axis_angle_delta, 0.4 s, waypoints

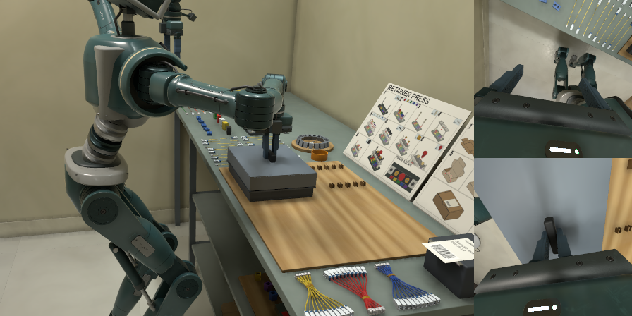R 383 -259 100, 0 0 -100, 99 -16 0, 15. L 240 258 325, 0 0 -100, 0 -100 0, 110. Base. Camera -271 -1431 566, 40 85 -34, 91 -41 4

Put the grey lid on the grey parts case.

right position: 0.0 0.0 -0.4; gripper: 3.2
left position: 0.0 0.0 0.0
base: 0.0 0.0 0.0
